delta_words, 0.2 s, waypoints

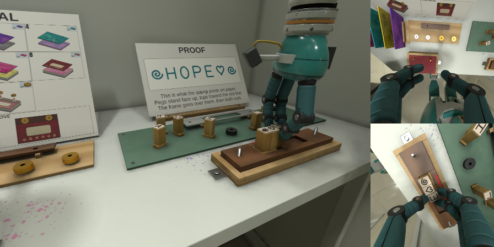R 168 129 291, -1 100 4, -3 -4 100, 11, tips 0 -13 145, 12 17 147, -12 13 146. L -265 -69 153, 0 100 0, 91 0 42, 34, tips 0 26 145, 12 -25 146, -12 -25 146. Base. Camera 989, 0 38 93, 100 0 0

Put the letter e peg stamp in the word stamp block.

R near 2 tipaway 1 tipleft 1 close 11t500504499i500494498m500500500 L left 1 away 1 open 1t500499500i500500500m500500500 B500500500
